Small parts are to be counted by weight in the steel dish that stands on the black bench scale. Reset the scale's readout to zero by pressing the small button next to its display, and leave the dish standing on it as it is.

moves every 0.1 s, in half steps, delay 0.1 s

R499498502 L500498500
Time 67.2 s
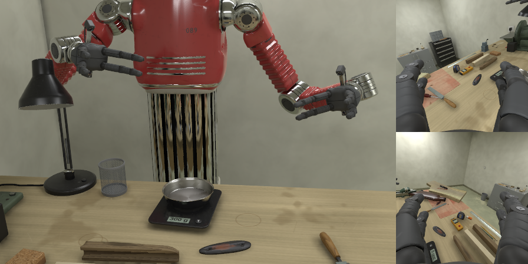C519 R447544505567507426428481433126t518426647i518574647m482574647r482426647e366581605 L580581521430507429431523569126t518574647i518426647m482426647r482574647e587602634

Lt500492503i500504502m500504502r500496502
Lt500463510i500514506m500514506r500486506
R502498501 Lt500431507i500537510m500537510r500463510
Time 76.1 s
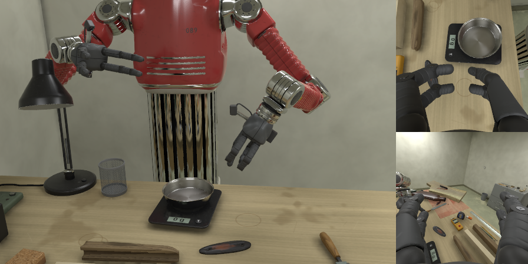C519 R447544505567507426428481433126t518426647i518574647m482574647r482426647e366581605 L519612509445583502517509598041t506529654i518471637m482472637r482528637e586585579

Lt506524493i500480500
Lt504512496i500491498m500490498r500510498
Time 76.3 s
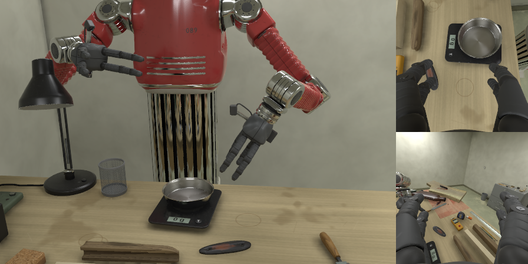C519 R447544505567507426428481433126t518426647i518574647m482574647r482426647e366581605 L519612509445583502517509598111t514562651i518435648m482436648r482564648e586585579

hold
Lm500496499
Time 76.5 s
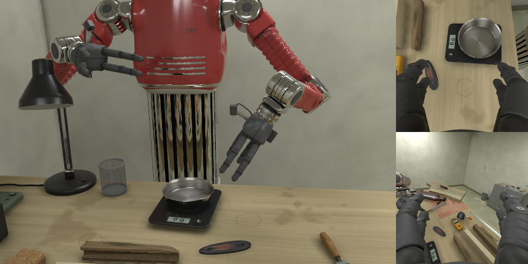C519 R447544505567507426428481433126t518426647i518574647m482574647r482426647e366581605 L519612509445583502517509598126t517572647i518430647m482430647r482570647e586585579

Li500498500
hold
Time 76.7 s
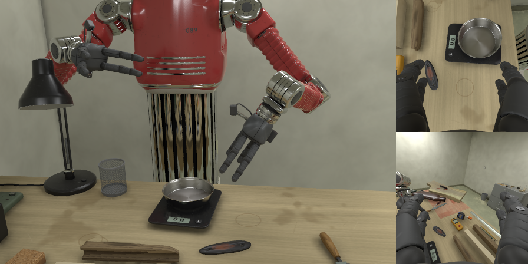C519 R447544505567507426428481433126t518426647i518574647m482574647r482426647e366581605 L519612509445583502517509598126t518574647i518427647m482426647r482574647e586585579

hold
hold
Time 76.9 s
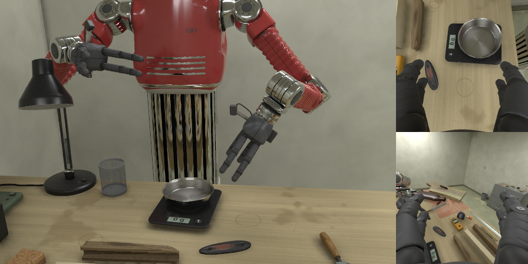C519 R447544505567507426428481433126t518426647i518574647m482574647r482426647e366581605 L519612509445583502517509598126t518574647i518426646m482426646r482574647e586585579

hold
hold
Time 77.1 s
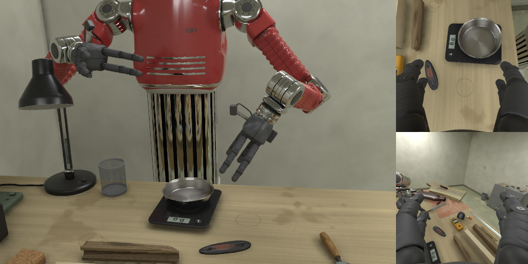C519 R447544505567507426428481433126t518426647i518574647m482574647r482426647e366581605 L519612509445583502517509598126t518574647i518426647m482426646r482574646e586585579

hold
hold
